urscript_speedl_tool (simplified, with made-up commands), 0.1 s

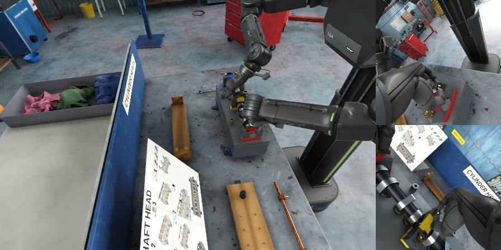R 148 592 690, 0 100 0, -96 0 -30, 4, tips 14 27 91, 15 49 92, 6 37 55, -9 35 49, -18 35 44. L 215 593 518, 0 100 0, -48 0 -88, 4, tips 15 -27 90, 15 -49 91, 6 -37 55, -8 -35 49, -18 -35 45. Base. Camera 773, -6 73 68, 100 9 0

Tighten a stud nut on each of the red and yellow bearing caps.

right: speedl(in_tool([0.012, 0.005, 0.000, 0.00, 0.00, -1.77]), a=5)
right: rq_move(237)
right: set_thumb([0.000, 0.000, 0.000])
right: set_index([-0.002, 0.012, 0.001])
right: set_middle([0.000, 0.000, 0.000])
right: set_ring([0.000, 0.000, 0.000])
right: set_little([0.009, -0.008, 0.010])
left: speedl(in_tool([0.000, 0.002, 0.004, 0.00, 0.00, -1.77]), a=5)
left: rq_move(239)
left: set_thumb([0.000, 0.000, 0.000])
left: set_index([0.000, 0.000, 0.000])
left: set_middle([0.000, 0.000, 0.000])
left: set_ring([0.000, 0.000, 0.000])
left: set_little([0.000, 0.000, 0.000])
set_base([0.000, 0.000, 0.00])
